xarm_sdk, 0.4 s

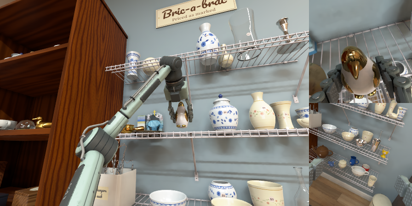R 339 -250 1123, 44 87 -24, 89 -45 4, 116. L 495 552 1218, 58 53 -62, 68 -74 0, 55. Camera 105 70 1101, 45 85 29, 88 -47 0
right.set_servo_cartesian([338.6, -250.3, 1122.8, 171.1, -76.2, 72.1])
right.set_gripper_position(850)
left.set_servo_cartesian([494.6, 552.2, 1217.6, -179.6, -51.7, 42.3])
left.set_gripper_position(402)

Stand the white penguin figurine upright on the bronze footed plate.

right.set_servo_cartesian([338.3, -250.1, 1123.0, 171.0, -76.2, 72.2])
left.set_servo_cartesian([440.8, 617.2, 1234.9, -180.2, -52.2, 47.8])
left.set_gripper_position(330)
